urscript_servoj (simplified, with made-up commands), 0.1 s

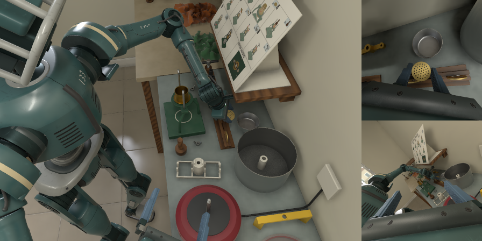R joints 40 37 -13 96 -58 85 -27, 454 -146 404, -8 98 -16, 90 0 -43, 110. L joints 69 65 -101 105 40 -66 -119, 463 398 75, 36 34 -87, 10 -94 -33, 46. Torso joints 479. Base. Camera 554 -329 965, -24 57 -79, 94 33 -6
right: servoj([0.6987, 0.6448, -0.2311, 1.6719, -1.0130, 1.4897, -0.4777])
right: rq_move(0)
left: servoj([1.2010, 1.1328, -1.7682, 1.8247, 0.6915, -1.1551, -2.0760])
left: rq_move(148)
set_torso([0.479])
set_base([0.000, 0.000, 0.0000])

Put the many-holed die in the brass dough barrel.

left: servoj([1.2620, 0.9402, -1.8057, 1.8540, 0.6944, -1.5438, -2.0810])
left: rq_move(171)
set_base([0.000, 0.000, 0.0002])
